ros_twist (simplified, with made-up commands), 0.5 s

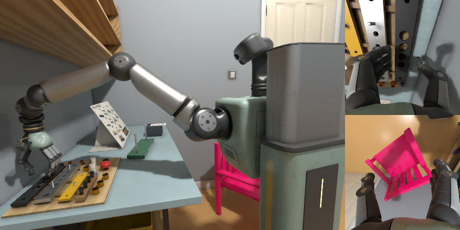R 485 -429 134, 0 0 -100, 0 100 0, 126, tips 0 -75 145, 23 74 147, 0 74 147, -23 74 147. L 222 812 67, 0 0 -100, 12 99 0, 50, tips 0 35 145, 23 -33 147, 0 -33 147, -23 -33 147. Base. Camera -491 492 338, 95 -26 -15, -27 -96 -6

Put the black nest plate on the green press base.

right_twist: {linear: {x: 0.000, y: 0.000, z: 0.000}, angular: {x: 0.00, y: 0.00, z: 0.00}}
right_gripper: {position: 0.126}
right_thumb: {thumb_x: 0.000, thumb_y: 0.000, thumb_z: 0.000}
right_index: {index_x: 0.000, index_y: 0.000, index_z: 0.000}
right_middle: {middle_x: 0.000, middle_y: 0.000, middle_z: 0.000}
right_ring: {ring_x: 0.000, ring_y: 0.000, ring_z: 0.000}
left_twist: {linear: {x: 0.003, y: 0.009, z: -0.064}, angular: {x: 0.00, y: 0.00, z: 0.00}}
left_gripper: {position: 0.050}
left_thumb: {thumb_x: 0.000, thumb_y: 0.000, thumb_z: 0.000}
left_index: {index_x: 0.000, index_y: 0.000, index_z: 0.000}
left_middle: {middle_x: 0.000, middle_y: 0.000, middle_z: 0.000}
left_ring: {ring_x: 0.000, ring_y: 0.000, ring_z: 0.000}
cmd_vel: {linear: {x: 0.000, y: 0.000}, angular: {z: 0.000}}
